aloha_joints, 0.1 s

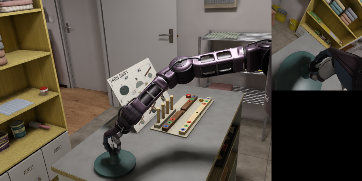R joints 83 13 -116 56 57 -58 94, 660 -105 73, 1 -1 -100, 87 -49 1, 32, tips 13 16 104, 20 60 105, 5 61 105, -9 36 47, -18 35 43. Torso joints 742. Base. Camera 464 732 666, 9 -92 -38, -99 -7 -7
[1.450, 0.220, -2.031, 0.978, 0.995, -1.017, 1.638, 0.39, 0.013, 0.016, 0.104, 0.020, 0.060, 0.105, 0.005, 0.061, 0.105, -0.009, 0.036, 0.047, -0.018, 0.035, 0.043, 0.742, 0.000, 0.000, 0.000]

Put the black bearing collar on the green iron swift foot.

[1.453, 0.220, -2.040, 0.980, 1.000, -1.011, 1.641, 0.38, 0.013, 0.015, 0.104, 0.020, 0.061, 0.105, 0.005, 0.062, 0.105, -0.009, 0.036, 0.046, -0.018, 0.035, 0.043, 0.742, 0.000, 0.000, 0.000]
